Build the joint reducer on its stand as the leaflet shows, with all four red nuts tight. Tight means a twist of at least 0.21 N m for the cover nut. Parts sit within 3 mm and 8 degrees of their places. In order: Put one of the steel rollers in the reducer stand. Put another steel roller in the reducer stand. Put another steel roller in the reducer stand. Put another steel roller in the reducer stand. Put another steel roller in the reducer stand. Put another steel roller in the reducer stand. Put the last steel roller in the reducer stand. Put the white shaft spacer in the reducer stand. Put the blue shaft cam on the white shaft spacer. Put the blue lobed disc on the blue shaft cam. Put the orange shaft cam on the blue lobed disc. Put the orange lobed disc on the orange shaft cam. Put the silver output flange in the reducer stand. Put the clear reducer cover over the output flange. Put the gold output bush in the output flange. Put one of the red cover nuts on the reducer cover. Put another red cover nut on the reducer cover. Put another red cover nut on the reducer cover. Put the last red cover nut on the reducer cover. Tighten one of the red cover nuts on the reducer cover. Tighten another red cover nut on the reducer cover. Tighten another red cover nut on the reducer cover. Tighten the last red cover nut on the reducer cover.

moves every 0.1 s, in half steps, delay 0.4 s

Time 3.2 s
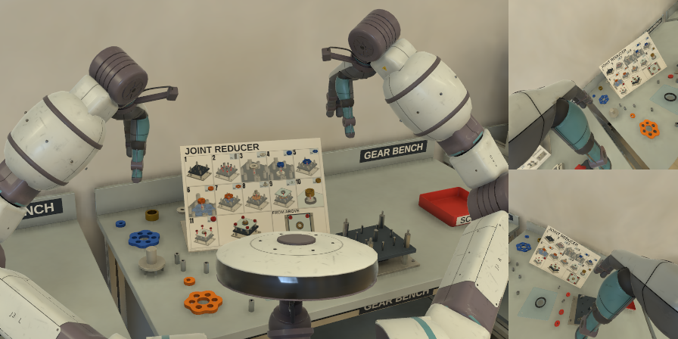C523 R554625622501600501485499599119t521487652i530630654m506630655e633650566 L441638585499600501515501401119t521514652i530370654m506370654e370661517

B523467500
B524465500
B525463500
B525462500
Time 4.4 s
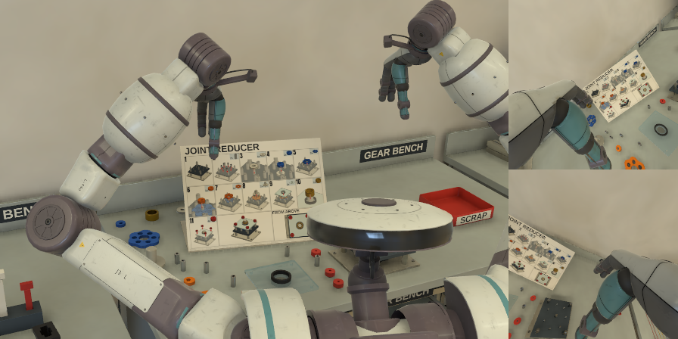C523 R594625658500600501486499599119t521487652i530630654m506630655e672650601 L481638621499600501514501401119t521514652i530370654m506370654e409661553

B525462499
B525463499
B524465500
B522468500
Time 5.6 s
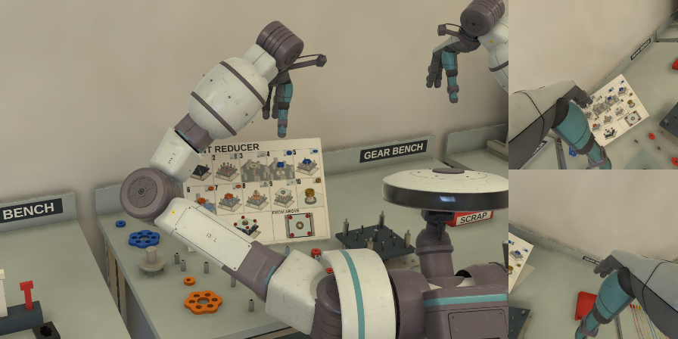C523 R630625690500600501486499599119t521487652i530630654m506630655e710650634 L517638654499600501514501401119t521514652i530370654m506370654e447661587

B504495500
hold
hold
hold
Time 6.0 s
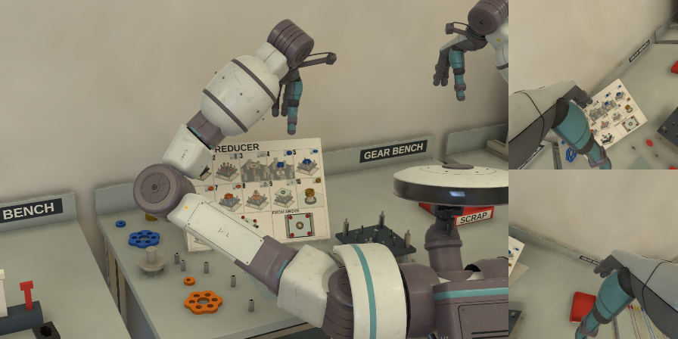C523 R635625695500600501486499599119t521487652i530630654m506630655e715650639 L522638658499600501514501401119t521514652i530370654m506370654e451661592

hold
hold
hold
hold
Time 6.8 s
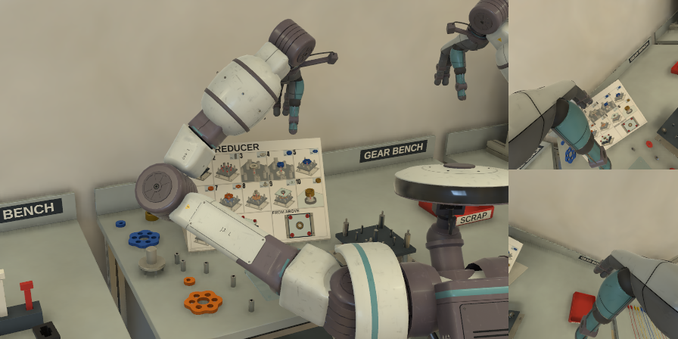C523 R635625695501600501486499599119t521487652i530630654m506630655e715650639 L522638658499600501514501401119t521514652i530370654m506370654e452661592

E566553
E582566
E575561
hold
hold
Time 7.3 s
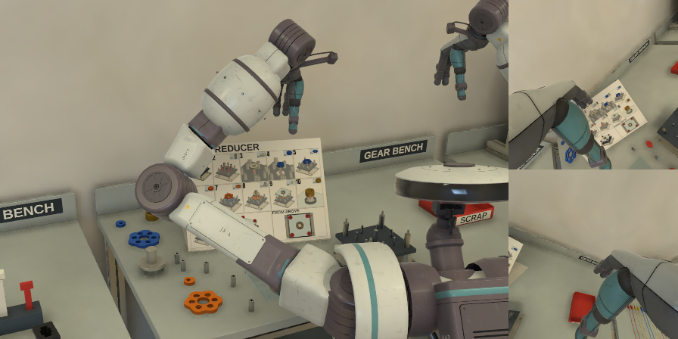C523 R635625695500600501486499599119t521487652i530630654m506630655e715650639 L522638658499600501514501401119t521514652i530370654m506370654e452661592

hold
hold
hold
hold
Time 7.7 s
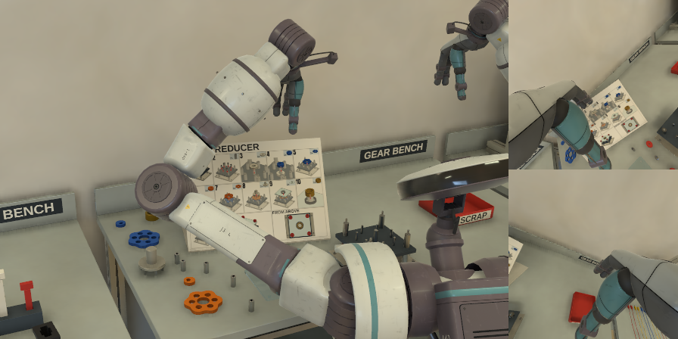C523 R635625695500600501486499599119t521487652i530630654m506630655e715650639 L522638658499600501514501401119t521514652i530370654m506370654e452661592

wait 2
Li498500500m500512500
Li495500500m500542491
Li493500499m501567464
Li494500499m502558446
Lm501530456
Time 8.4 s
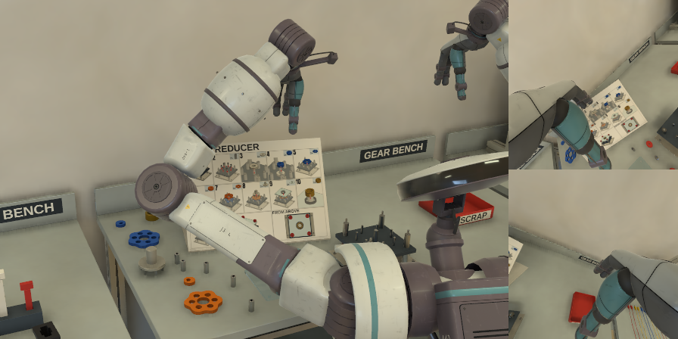C523 R635625695500600501486499599119t521487652i530630654m506630655e715650639 L522638658499600501514501401119t521514652i529370654m506373655e452661592

Lm501508476
Lm501503492
Lm501500494
hold
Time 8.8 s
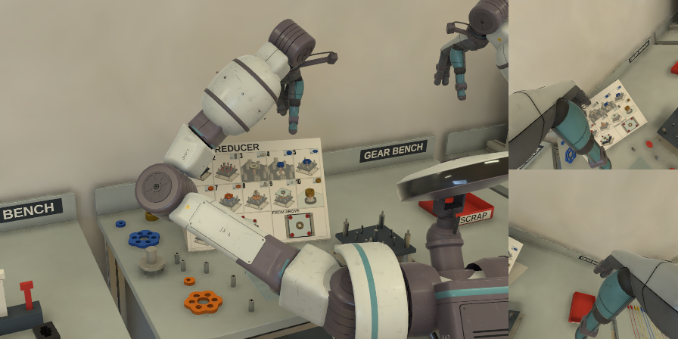C523 R635625695500600501486499599119t521487652i530630654m506630655e715650639 L522638658499600501514501401086t521514652i522371653m508445600e452661592

Lm500499498e497492492
Le492478476
Le487468463
Le488466461
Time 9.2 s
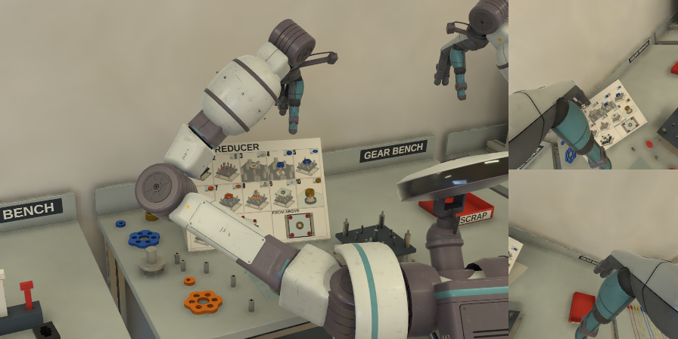C523 R635625695501600501486499599119t521487652i530630654m506630655e715650639 L522638658499600501514501401086t521514652i522371653m509446593e452661592

Le487468458
Le491466460
Le491470463
L500498500e492468461
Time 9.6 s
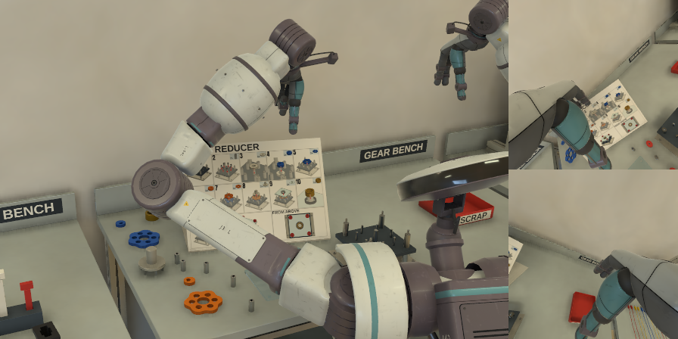C523 R635625695500600501486499599119t521487652i530630654m506630655e715650639 L522638658499600500514501401086t521514652i522371653m508446593e450655586

Le496466462
Le497468465
Le498472468
hold
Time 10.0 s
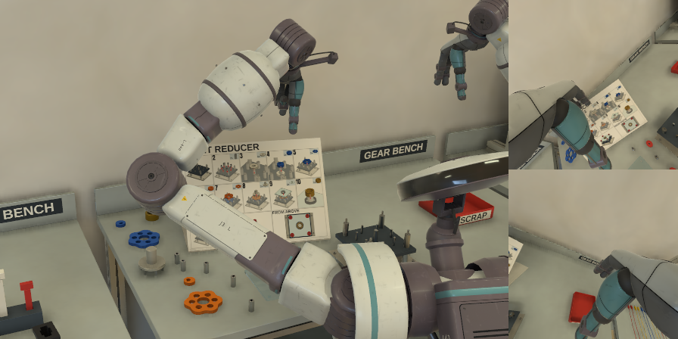C523 R635625695500600501486499599119t521487652i530630654m506630655e715650639 L522638659499600500514500401086t521514652i522371653m508446593e448648578

hold
hold
hold
hold
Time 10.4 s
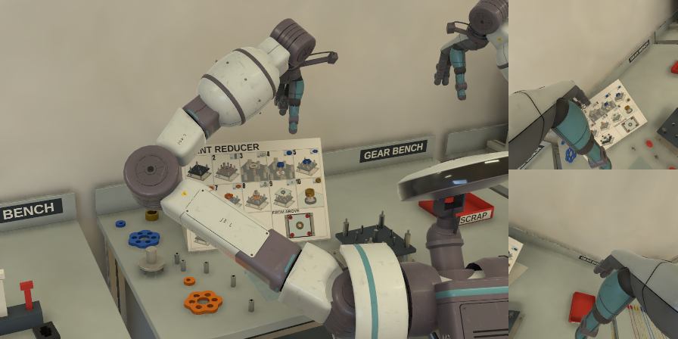C523 R635625695500600501486499599119t521487652i530630654m506630655e715651639 L522638658499600500514500401086t521514652i522371653m508446593e448643572

hold
L502522501t500499500i500507502
L502550501500504500500t500496501i500512502e486540506
L499578502500518500500t500493501i500514501e473562496
L497596505503532499500t500491501i500512500e465570476
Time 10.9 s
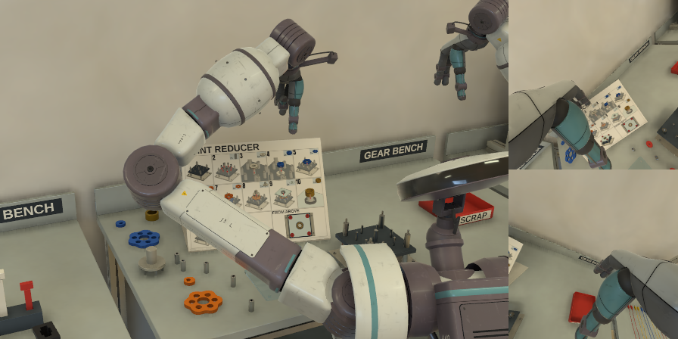C523 R635625695500600501486499599119t521487652i530630654m506630655e715650639 L522638658499600500514501401086t521514652i522371653m508446593e448643572

L498610504503546499500t500489500i500510500e461574461
L499620502503556499500t500489500i500510500
L501624503502562496500t500489500i500510500
L501624503502566496500t500490500i500510500
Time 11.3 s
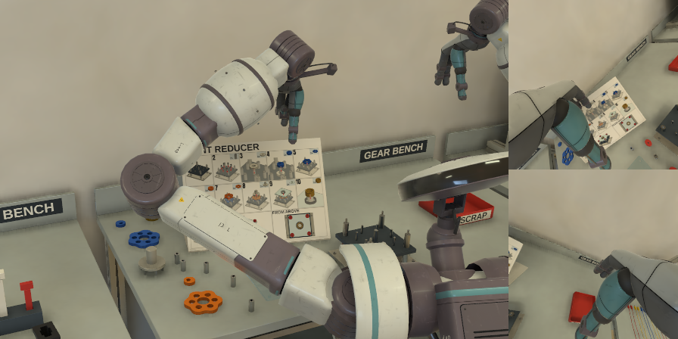C523 R635625695500600501486499599119t521487652i530630654m506630655e715650639 L523649659499600501506501400073t522508653i522385654m508446593e443653571

L500622504502568496500t500489500i500510500e477564460
L498622504502566496500t499489500i500511500
L500622504502564496500t500489500i501511500
L500624504502562496500t500489500i501511500
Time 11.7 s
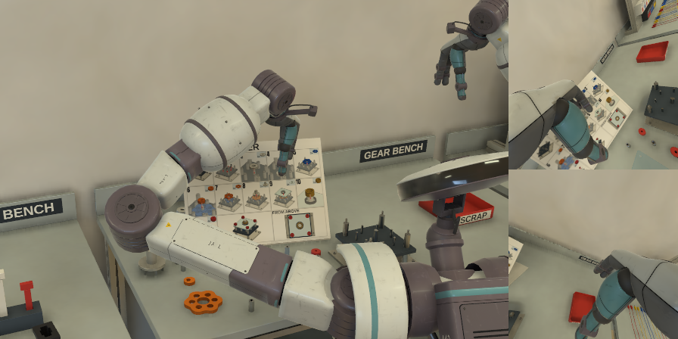C523 R635625695500600501486499599119t521487652i530630654m506630655e715650639 L523674659500600502466502406052t522494653i522398654m508446593e436670563

L500616504502552496500t500490500i501509500e495540496
L500604504500540496500t500490500i500504500e499530502
L501582503499524497500t500490500i500503500
L499560502500512500500t500498500i500504500
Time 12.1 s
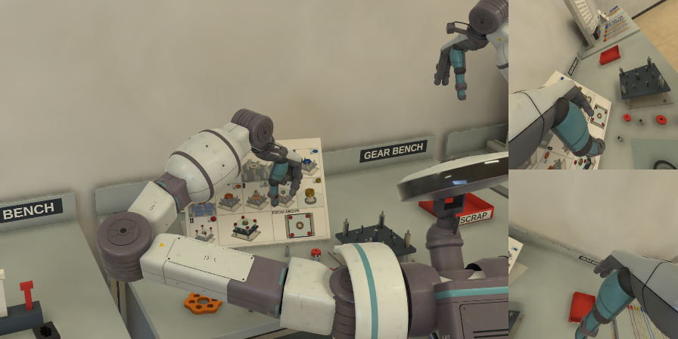C523 R635625695500600501486499599119t521487652i530630654m506630655e715650639 L523699660502600503427503432032t521481653i522411654m508446593e434681559

L500532500t501489497i502515496m500500497
L500512500t500499500i500500501m500500501
L500500500t500499500i500499500m500500501
Lt501490498i501507498m500500498
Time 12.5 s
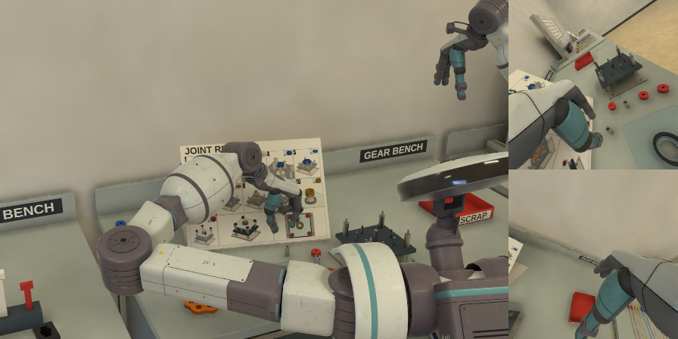C523 R635625695501600501486499599119t521487652i530630654m506630655e715650639 L523719661504600502412505452017t521469653i523418655m508446593e434686559

Lt500500501i500496500m500500501
Li499494501m500500501
hold
Li499497501
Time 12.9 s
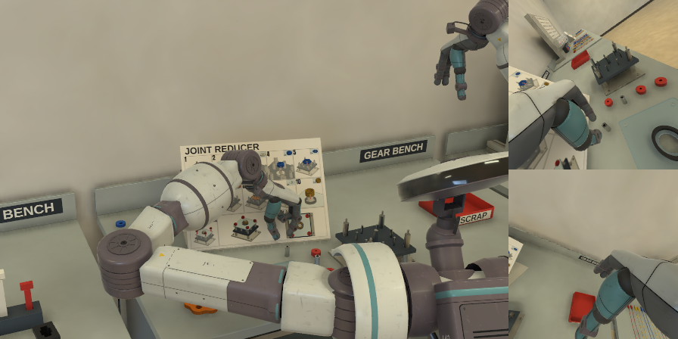C523 R635625695500600501486499599119t521487652i530630654m506630655e715650639 L523721660504600502412504453008t522464652i524425653m508446592e434687559

L501502498
L507514495
L511528492
L512540490
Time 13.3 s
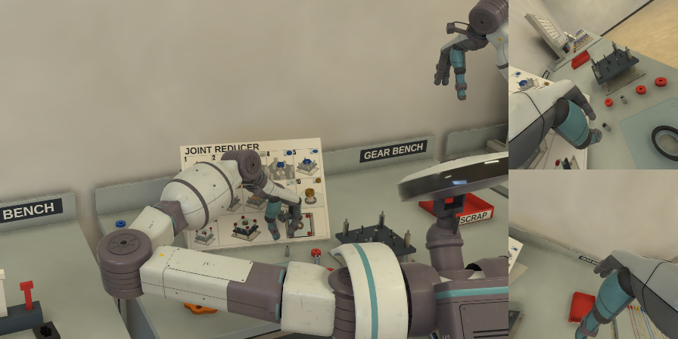C523 R635625695500600501486499599119t521487652i530630654m506630655e715650639 L523721660504600502412504453013t522465654i523419655m509446593e434687559

L509544491t500496500i500502500
L505538494t500493500i501505500
L503528499i501506500
L500514500t500494500i501506500
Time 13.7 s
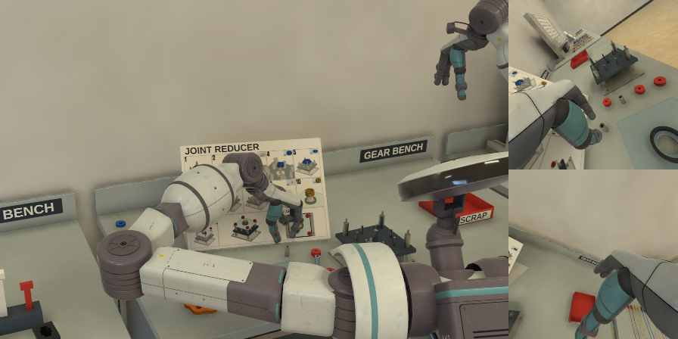C523 R635625695500600501486499599119t521487652i530630654m506630655e715650639 L525725659504600502412504453013t521465654i523418655m509446593e433688558

L500506500t500495500i501505500
Lt500495500i501505500
Lt500499499i500501499
Lt500495498i500504498m500500498
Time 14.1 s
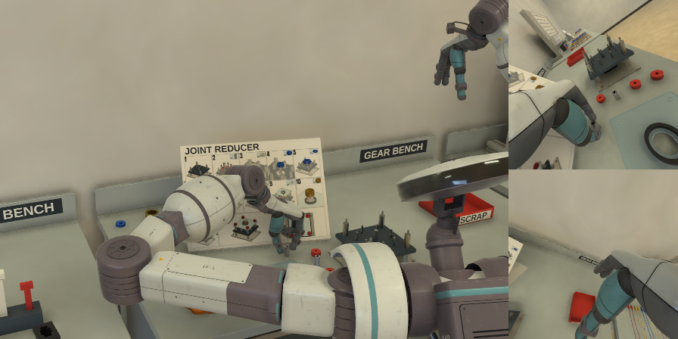C523 R635625695500600501486499599119t521487652i530630654m506630655e715650639 L526732658504600502412504453004t522459654i524424655m509446593e433690557

Lt500494498i500506498m500501496
hold
Lm500500496
L500496500t501494498m500500496
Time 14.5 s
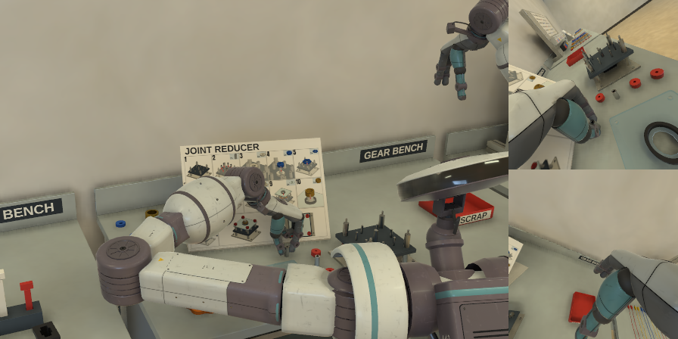C523 R635625695500600501486499599119t521487652i530630654m506630655e715650639 L526732658504600502412505453001t522457654i524426655m509446593e433690557

L500482500m500500496
L502464501498502499500m500500496e500486504
L504438502500506500500e503480512
L510418503500512500500t501495499m500500497e507474526
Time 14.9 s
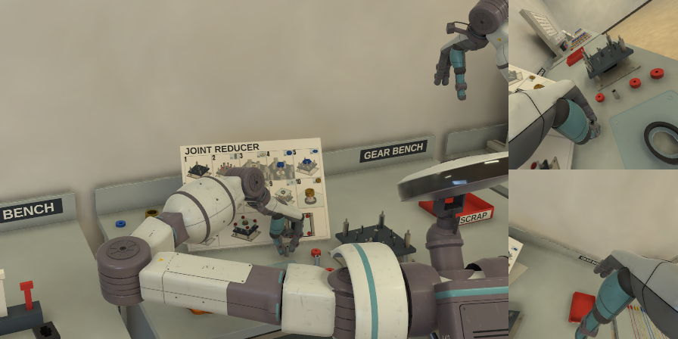C523 R635625695500600501486499599119t521487652i530630654m506630655e715650639 L526732658504600502412505453000t521456653i524427655m509446588e433690557

L527400504500520500500e515470547
L549396508498526499500m500499497e522468569
L581410512498530499500
L606432516499534502500
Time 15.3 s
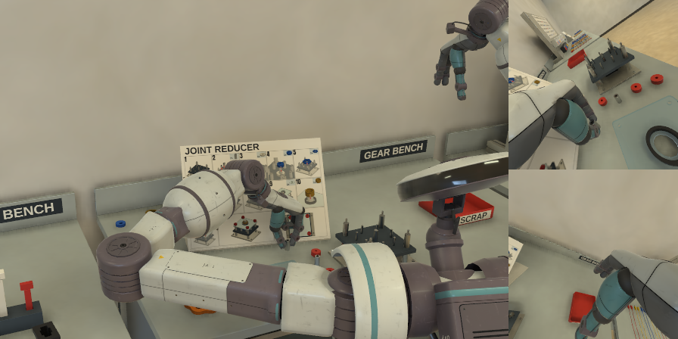C523 R635625695501600501486499599119t521487652i530630654m506630655e715650639 L526723659504600502411505455000t521456653i524427655m509446584e434687560

L622456519499536502500e559476622
L627472522500536500500e565480618
L628482520498536499500e573482615
L629484518500536500500e581486613
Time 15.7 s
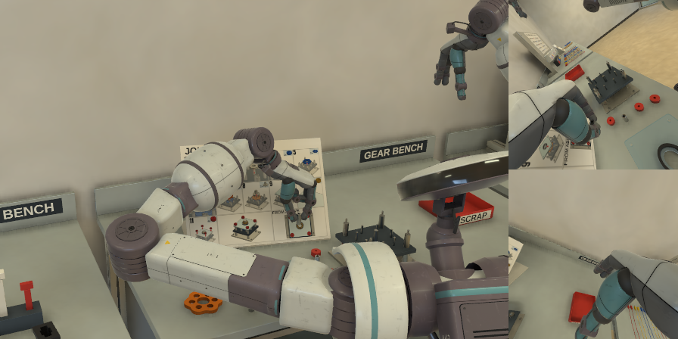C523 R635625695501600501486499599119t521487652i530630654m506630655e715650639 L538704660505600501404505473000t521456653i524427655m509445581e441681578

L628492520501532498500e586492606
L623506517501528498500e587498596
L596530513500522500500e570510572
L567548508501518498500e548522548
